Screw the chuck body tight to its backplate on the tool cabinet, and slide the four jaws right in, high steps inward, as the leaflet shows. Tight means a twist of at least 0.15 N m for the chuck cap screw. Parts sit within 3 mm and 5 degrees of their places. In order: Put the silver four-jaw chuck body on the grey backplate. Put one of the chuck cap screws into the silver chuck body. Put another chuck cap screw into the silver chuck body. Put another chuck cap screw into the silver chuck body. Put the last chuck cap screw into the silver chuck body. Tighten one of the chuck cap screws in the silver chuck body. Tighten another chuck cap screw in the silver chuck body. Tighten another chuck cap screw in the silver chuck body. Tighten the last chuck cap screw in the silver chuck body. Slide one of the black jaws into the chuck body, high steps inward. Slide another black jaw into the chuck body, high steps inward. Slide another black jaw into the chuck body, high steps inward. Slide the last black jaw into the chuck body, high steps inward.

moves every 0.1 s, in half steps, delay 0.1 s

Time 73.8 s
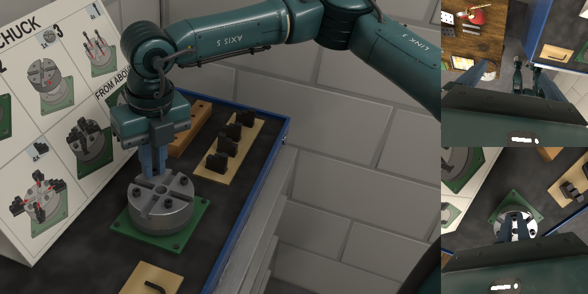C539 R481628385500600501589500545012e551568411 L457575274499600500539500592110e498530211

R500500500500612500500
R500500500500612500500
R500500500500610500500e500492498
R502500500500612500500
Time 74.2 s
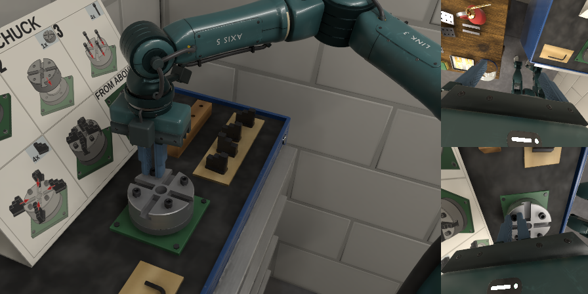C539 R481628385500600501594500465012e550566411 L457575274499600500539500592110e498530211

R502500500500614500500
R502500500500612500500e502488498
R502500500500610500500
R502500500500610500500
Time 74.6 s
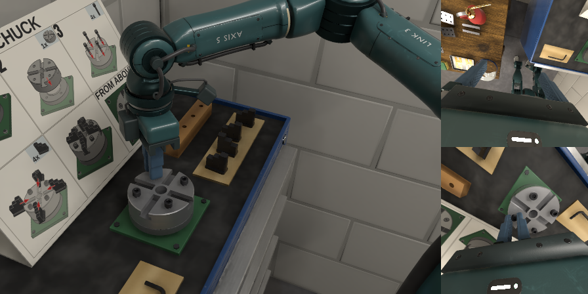C539 R481628385500600501537501407012e550564411 L457575274499600500539500592110e498530211

R502500500500612500500
R502500500500612500500
R502500500500612500500e500486496
R502500500500612500500
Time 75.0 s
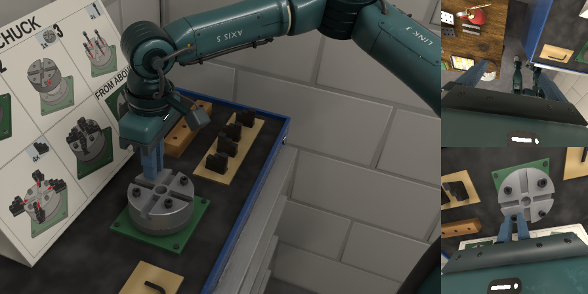C539 R481628385500600501456501410012e551563410 L457575274499600500539500592110e498530212

R502500500500612500500
R502500498500612500500
R502500498500612500500
R502500498498612500500e497484494
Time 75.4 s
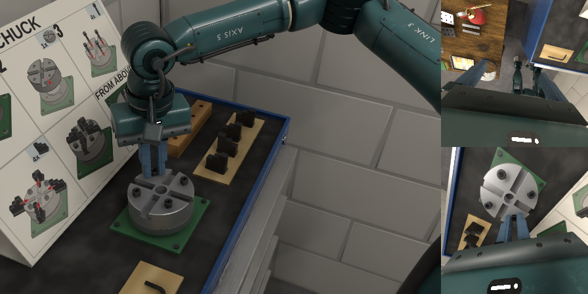C539 R481628385500600501404500472012e550560409 L457575274499600500539500592110e498530212

R502500498498612500500
R500500498498610500500
R500500498500610500500
R500500498500604500514
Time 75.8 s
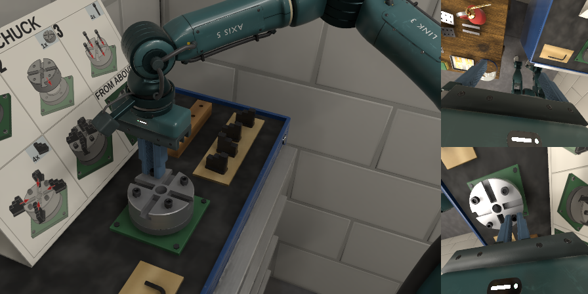C539 R481628385500600501414499552012e550557408 L457575274499600500539500592110e498529211

R500500498498566500510
R500500498498524500500
hold
R500500502500492500500
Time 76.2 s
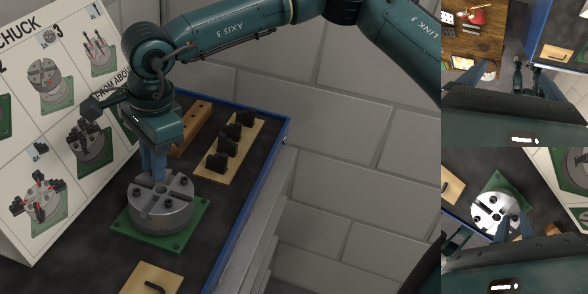C539 R481628384500600500441500581022e550556408 L457575274499600500539500592110e498529211

R500500502500454500500
R500500500500412500500
R500500500500392500500e500506502
R500500500502390500500
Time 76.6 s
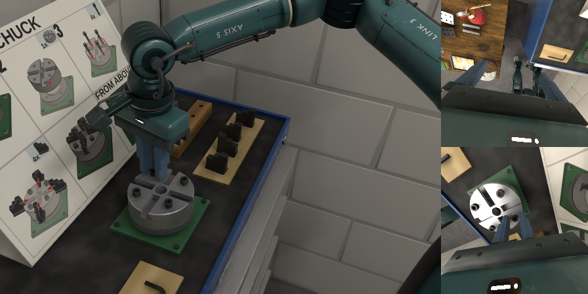C539 R481628384500600500413500549022e550557408 L457575274499600500539500592110e498529211

R500500500502388500500
R500500500500388500500
R500500502500388500500
R500500502500388500500
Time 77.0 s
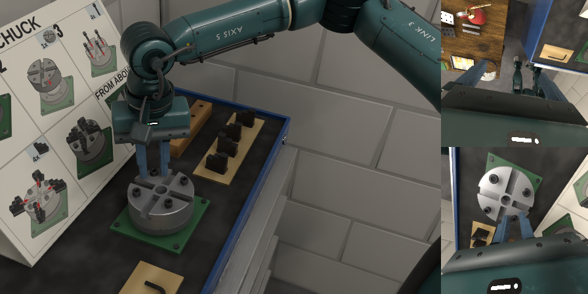C539 R481628385500600501405500468022e550559409 L457575274499600500539500592110e498530211

R500500500500388500500
R500500500500388500500e500506502
R502500500500388500500
R500500498500390500500
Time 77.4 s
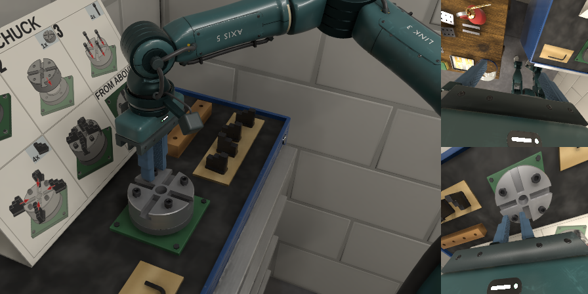C539 R481628385500600501460501408022e550562410 L457575274499600500539500592110e498529211

R500500500500390500500
R500500500500388500500
R500500500500388500500e502504502
R500500500500388500500
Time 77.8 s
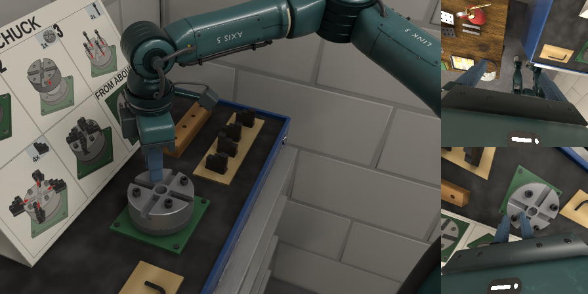C539 R481628385500600501540500408022e551564411 L457575274499600500539500592110e498529211

R498498500500388500500
R500500500500388500500
R500500502500388500500
R502500500500388500500e500506502
